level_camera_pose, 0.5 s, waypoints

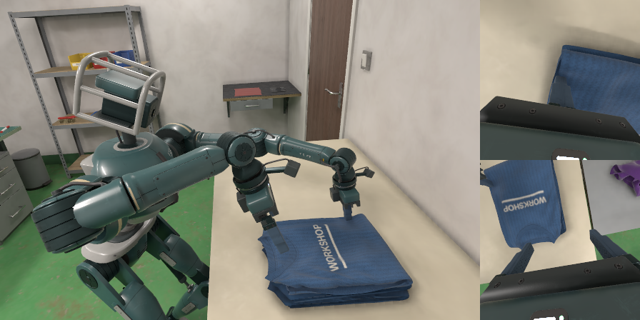R 58 417 508, 38 93 2, 5 0 -100, 110. L 318 604 778, 18 98 1, 4 1 -100, 0. Base. Camera 1467, -2 44 90, 100 6 0
R515604377538593502505500400110 L580651444518598501504501400000 B500500500

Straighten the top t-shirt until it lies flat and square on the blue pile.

R515604377537593502505500400110 L578646445518598501504501400020
